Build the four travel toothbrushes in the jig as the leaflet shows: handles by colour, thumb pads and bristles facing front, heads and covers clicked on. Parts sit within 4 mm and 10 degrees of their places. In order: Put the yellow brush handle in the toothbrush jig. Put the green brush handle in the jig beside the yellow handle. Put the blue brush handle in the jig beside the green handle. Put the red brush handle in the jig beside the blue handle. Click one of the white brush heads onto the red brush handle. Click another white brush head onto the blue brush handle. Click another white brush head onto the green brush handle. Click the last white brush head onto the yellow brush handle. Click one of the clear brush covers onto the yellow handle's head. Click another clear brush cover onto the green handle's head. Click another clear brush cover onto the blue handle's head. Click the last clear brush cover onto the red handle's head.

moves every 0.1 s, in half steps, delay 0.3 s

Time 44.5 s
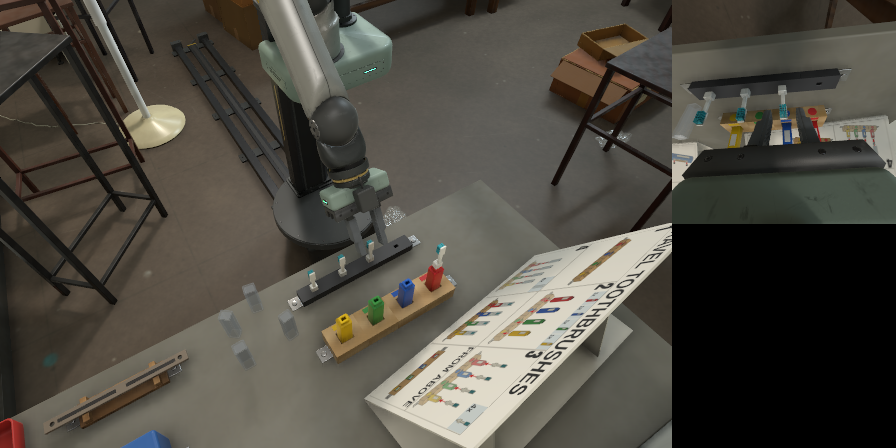C552 R510658357525586456587500549034e465548444

R500514500
hold
hold
R498500500500500500466
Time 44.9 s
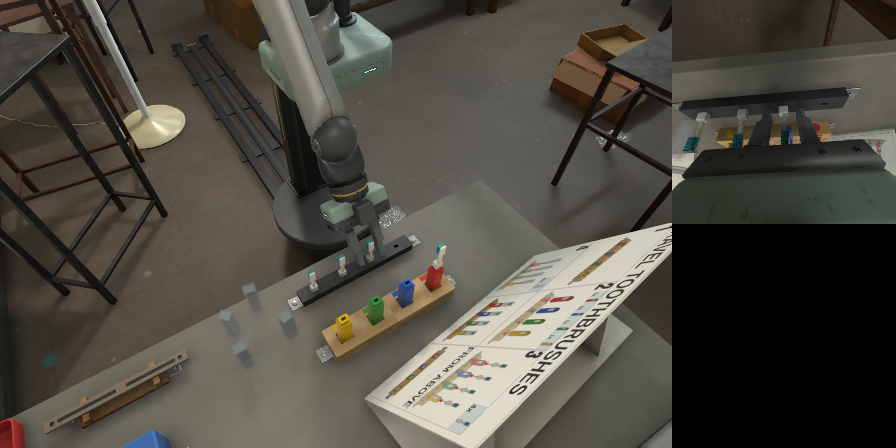C552 R510665358525586456587500549034e467551442

hold
hold
hold
R500498500
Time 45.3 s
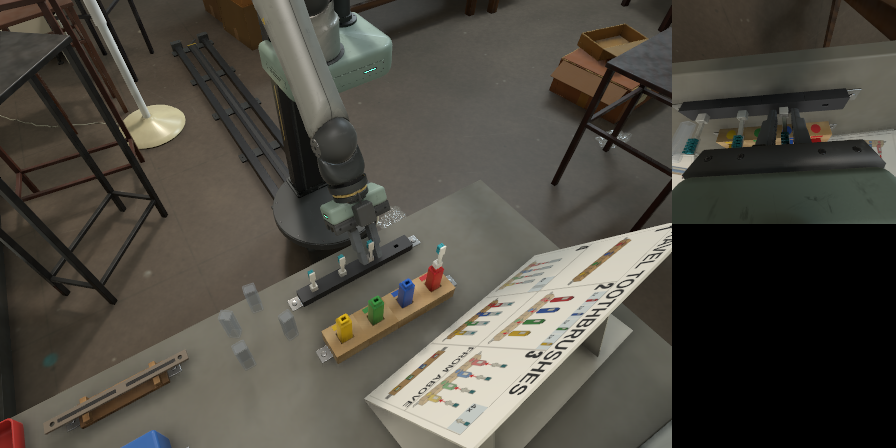C552 R510665358525586456587500549012e467551442

R500486500
R502472498
R506456491
R511444480
R523444457
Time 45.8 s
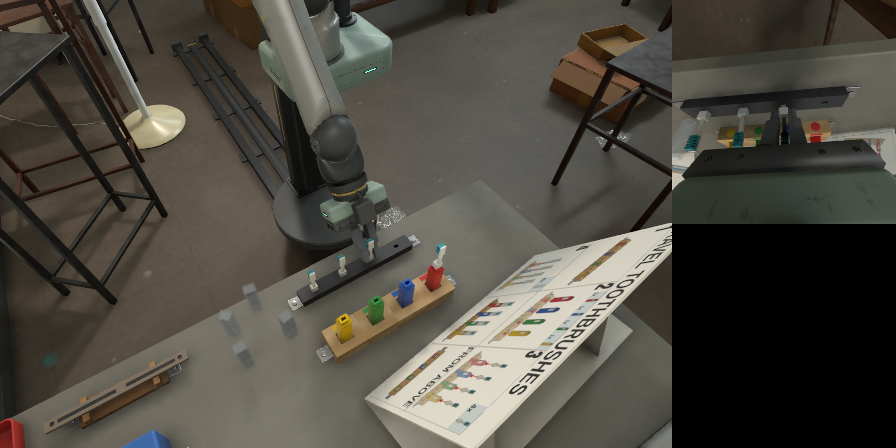C552 R510662357524586456587500549012e466550443

R536448437
R545452424
R545452422
R536462437
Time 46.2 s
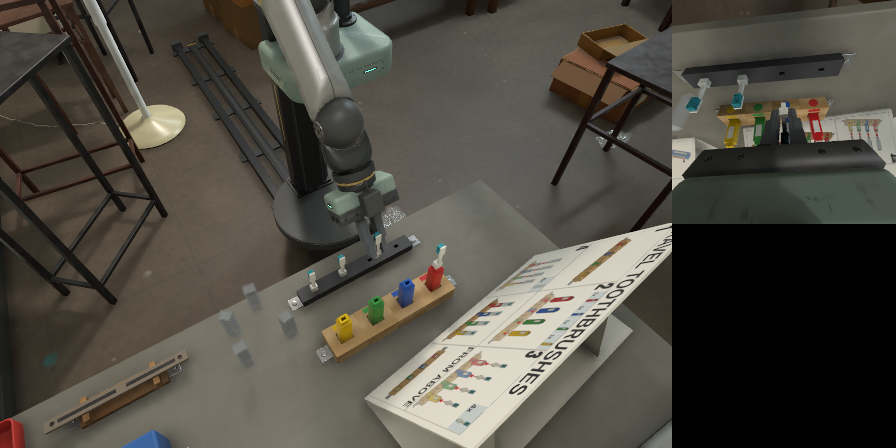C552 R515650349524587456587500549012e467550442

R525474455e514530478
R512486476e504518488
hold
hold
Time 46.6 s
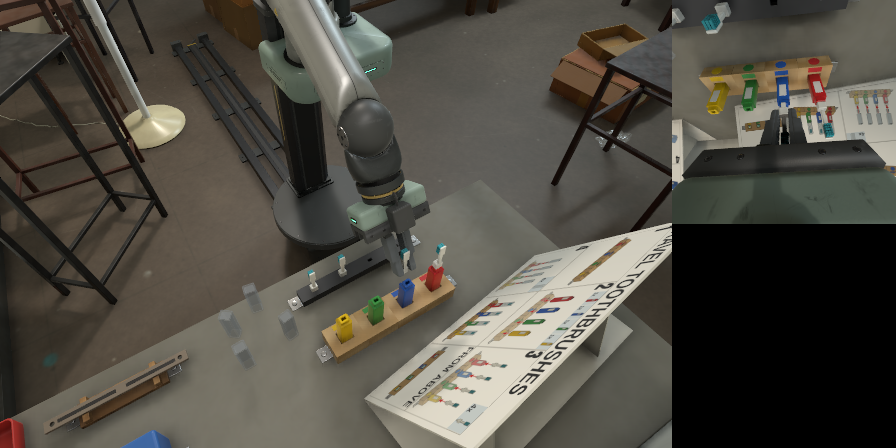C552 R523642335524587457587500549012e472558436

hold
R500506500
R502512500
R502518500
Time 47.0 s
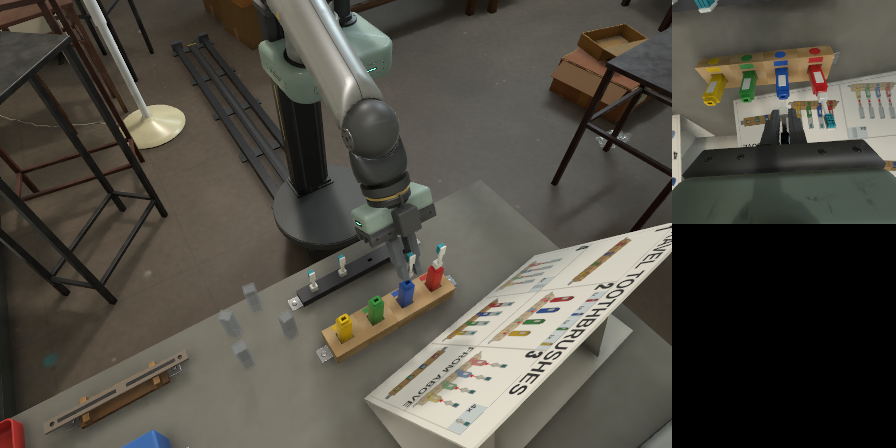C552 R523641334525586456587500549012e472559436

R500520500
R498522500
R500522500
R500524500
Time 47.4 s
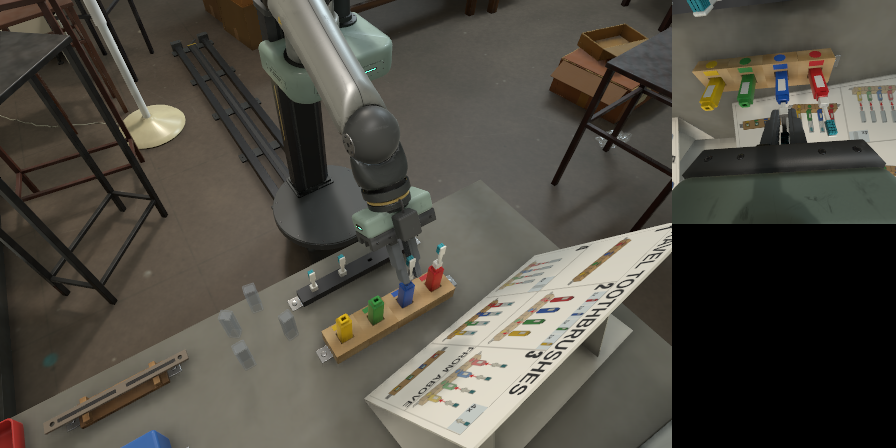C552 R523644334525586456587500549012e472559435

R500526502
R500520500
hold
R500514502
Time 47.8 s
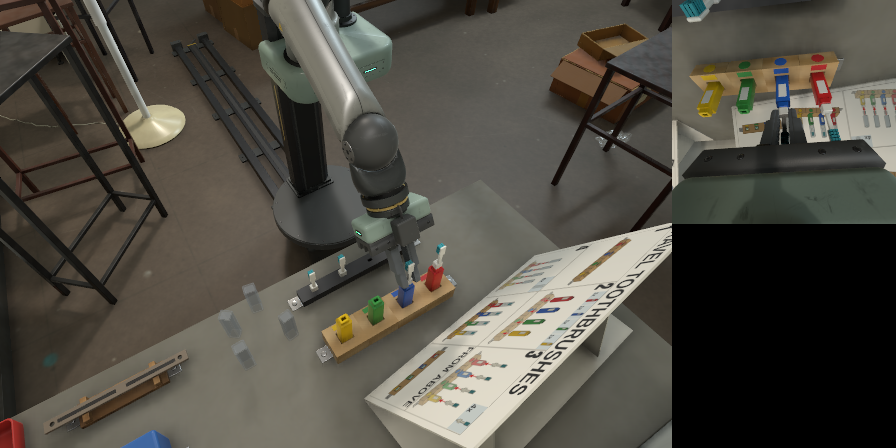C552 R523647334525586455587500549012e472561435

R500508502
R500502500
R500494500
R502492500
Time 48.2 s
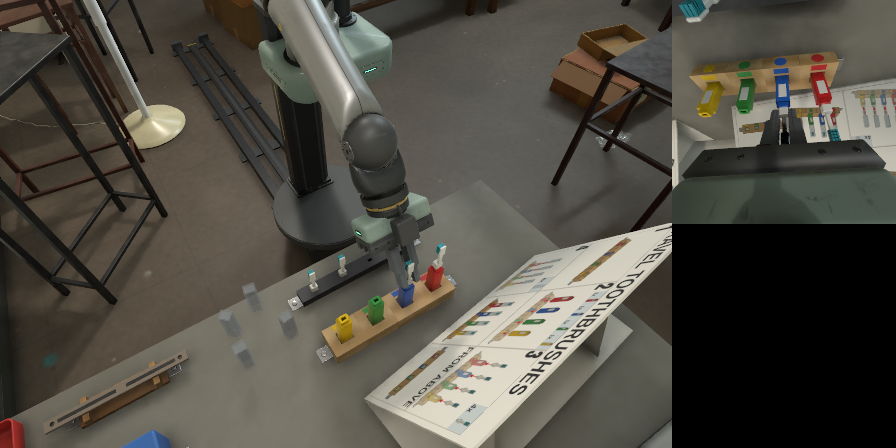C552 R523647334525586455587500549012e472561435

hold
hold
hold
R500502500
